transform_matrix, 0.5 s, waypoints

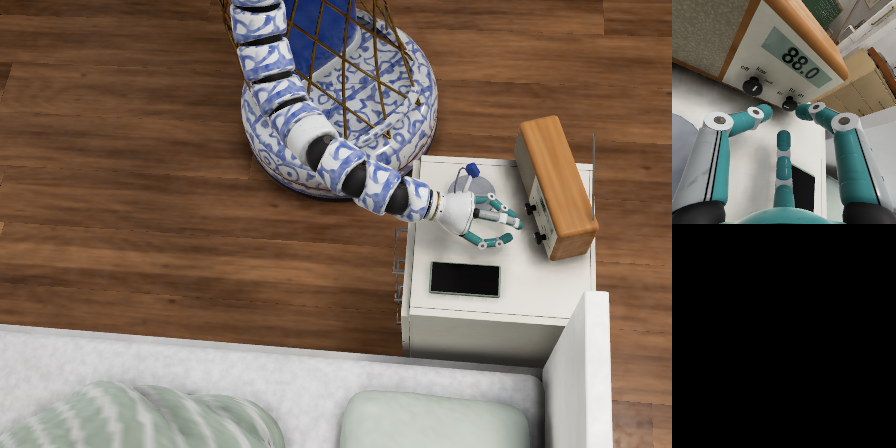R 770 -125 63, 68 64 -36, 73 -65 22, 32, tips 0 -24 146, 21 12 147, -21 12 146. Camera 1170 -715 1585, -37 20 -91, 62 78 -9
matrix: 0.096 0.727 0.680 0.770 0.408 -0.652 0.639 -0.125 0.908 0.216 -0.359 0.063; gripper: 0.032; thumb: 0.000 -0.024 0.146; index: 0.021 0.012 0.147; middle: -0.021 0.012 0.146

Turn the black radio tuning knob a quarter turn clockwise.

matrix: -0.063 0.628 0.776 0.779 0.552 -0.626 0.551 -0.124 0.831 0.463 -0.307 0.059
